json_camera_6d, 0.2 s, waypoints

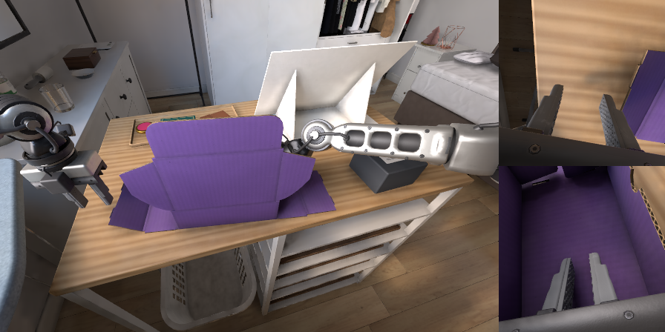R -2 58 519, -69 57 45, -12 -70 70, 19. L -343 76 469, 3 72 70, 99 -11 6, 44. Base. Head -8 44. Camera 1240, 0 -72 -69
{"right": {"position": [-0.002, 0.058, 0.519], "rotation": [-0.716, -0.432, -0.549, -0.118, -0.700, 0.704], "gripper": 0.019}, "left": {"position": [-0.343, 0.076, 0.469], "rotation": [-0.122, -0.688, 0.716, 0.992, -0.109, 0.063], "gripper": 0.044}, "base": [0.000, 0.000, 0.000], "head": [-0.140, 0.768]}

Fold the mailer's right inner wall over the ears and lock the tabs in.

{"right": {"position": [-0.003, 0.073, 0.528], "rotation": [-0.719, -0.439, -0.539, -0.119, -0.687, 0.717], "gripper": 0.020}, "left": {"position": [-0.343, 0.075, 0.470], "rotation": [-0.121, -0.686, 0.717, 0.992, -0.109, 0.063], "gripper": 0.004}, "base": [0.000, 0.000, 0.000], "head": [-0.140, 0.767]}
